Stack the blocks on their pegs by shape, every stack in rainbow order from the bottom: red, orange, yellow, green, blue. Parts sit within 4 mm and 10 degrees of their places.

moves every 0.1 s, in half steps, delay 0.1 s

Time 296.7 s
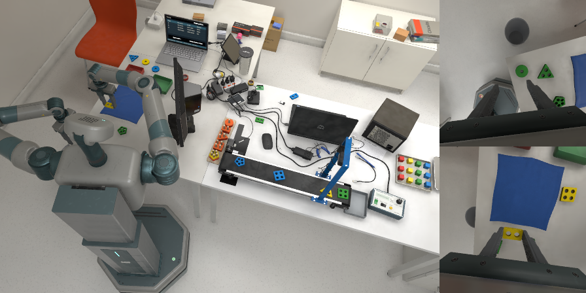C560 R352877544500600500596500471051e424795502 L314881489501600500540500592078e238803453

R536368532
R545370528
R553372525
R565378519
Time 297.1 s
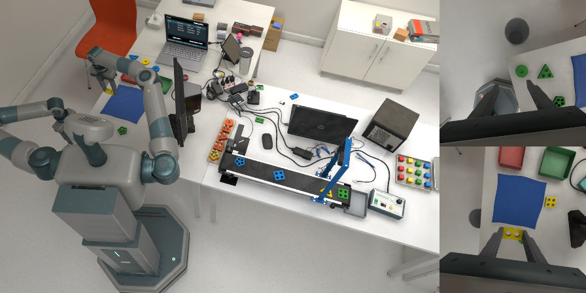C560 R358854550500600500596500471051e427783502 L314881489501600500540500592078e238803452

R578386513e554430495
R596402503e577434497
R608414496e595442494
R618426489e606456494
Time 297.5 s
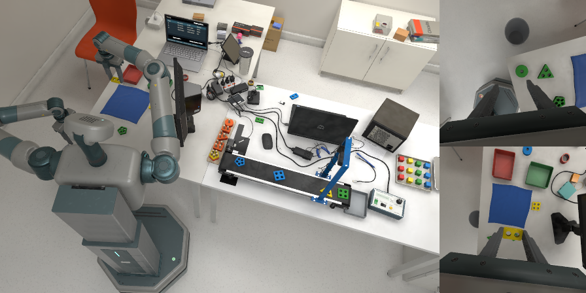C560 R372835553500600500596500471051e438770501 L314881489501600500540500592078e238803452

R622430488500502500500
R625432489
R624432492
R624432494
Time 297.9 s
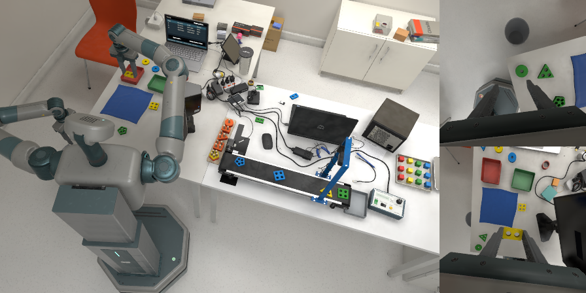C560 R393823552500600501595500470051e458762500 L314881489501600500540500592078e238803452

R622434495
R623434497
R624434499
R625436500e568476469
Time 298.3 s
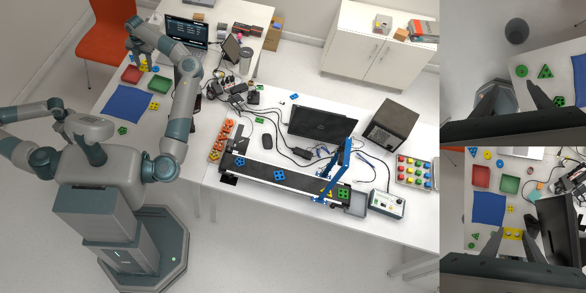C560 R414812552500600500595500470051e475757496 L314881489501600500540500592078e238803452

R626438502499502498500e564476467
R630448500
R633456498
R637474493500502500500
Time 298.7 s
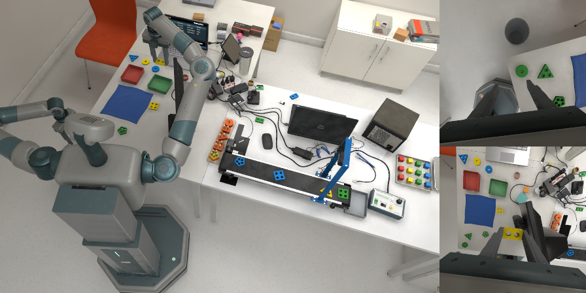C560 R436802553500600500595500469051e488752490 L314881489501600500540500592078e238803452

R639486489
R639502484
R636514481e579520459
R633528479500502500500e579524457
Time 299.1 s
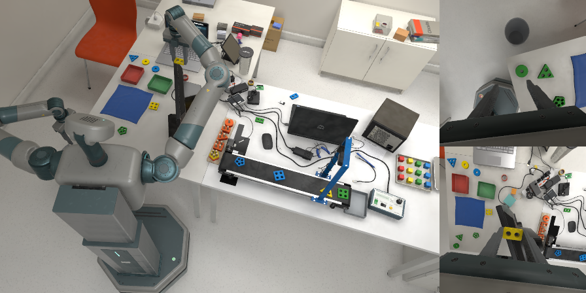C560 R460800551500600500595500469051e504754483 L314881489501600500540500592078e238803452

R631538477e578530455
R628550475e575536454
R624558473499502498500
R616568468
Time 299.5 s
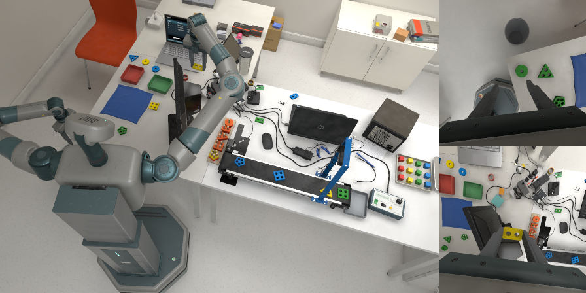C560 R483807548499600500595501468051e518759474 L314881489501600500540500592078e237803452

R608576467
R598588463502502499500
R589596460
R577604456500502500500
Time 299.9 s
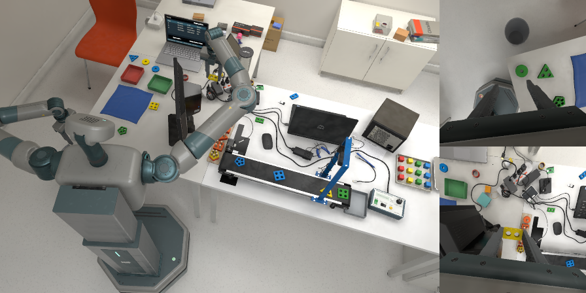C560 R502821543500600500594500467051e531767466 L314881489501600500540500592078e237803452

R567610456e549552451
R555616453
R545620453
R535622452
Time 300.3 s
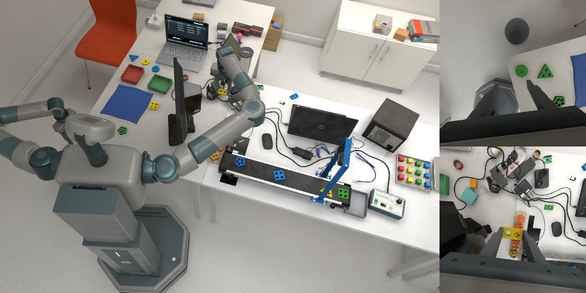C560 R513841535500600500594500466051e541777456 L314881489500600500540500592078e238803452

R528624452
R521626452
R516626451e521544467
R509622453
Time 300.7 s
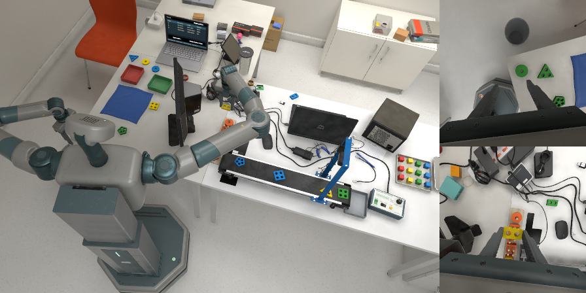C560 R518864527500600500594500466051e547787449 L314881489500600500540500592078e238803452

R504612456502502499500
R502598463
R499578469
R498556482
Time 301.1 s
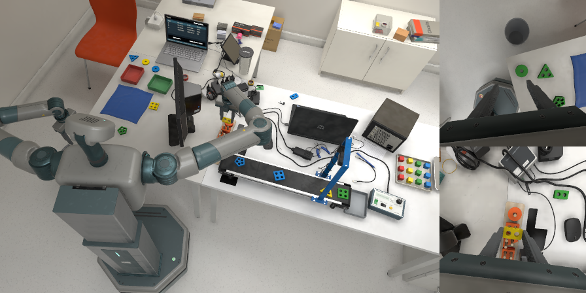C560 R519883520501600500594499466051e550794444 L314881489500600500540500592078e238803452

R498536489
R498518497
hold
R499500498
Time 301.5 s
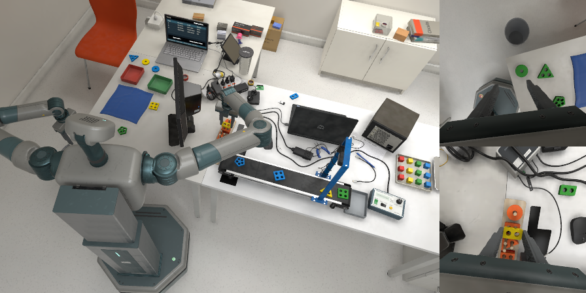C560 R519890519501600500594499465051e550797444 L314881489500600500540500592078e238803452

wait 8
R497498499
hold
hold
hold
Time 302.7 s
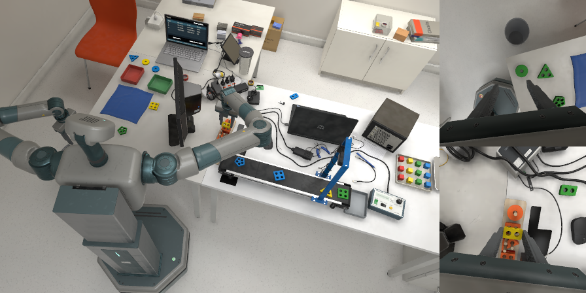C560 R519890519501600500594499465051e550797444 L314881489500600500540500592078e238803452

R499498498501500502500
R497498499
R497500502503498501500
R497504502503498501500
R498508501
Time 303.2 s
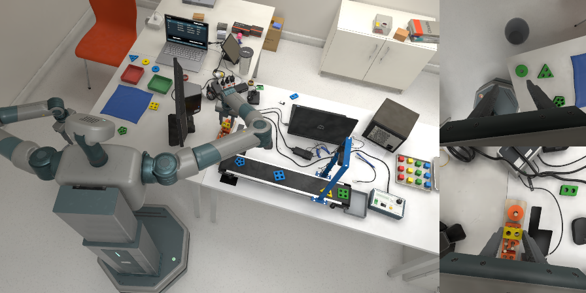C560 R519890519500600501594500466051e550797444 L314881489500600500540500592078e238803452

R499510498
R499512498
R499512498
R499512498
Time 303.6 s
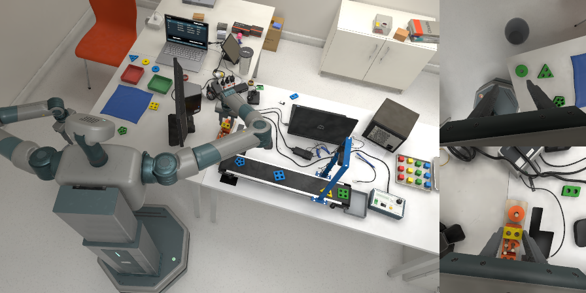C560 R518892519500600502594501466051e550798444 L314881489500600500540500592078e238803452

R499512498
R501512497
R501512497
R499512498
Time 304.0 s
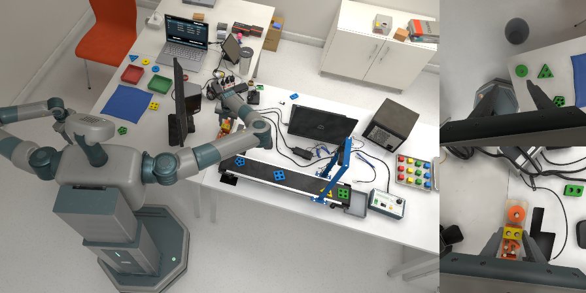C560 R518895519500600502594501466051e549799444 L314881489500600500540500592078e238803452

R499512498
R499512498
R499512498
R499512498
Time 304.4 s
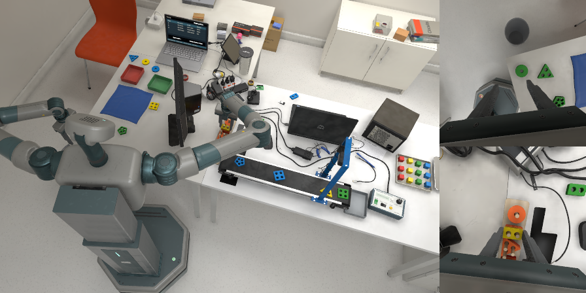C560 R518897519500600502594501466051e549800445 L314881489500600500540500592078e238803452

R501510497500500500510e497498507
R501504497500500500508
R499498498
hold
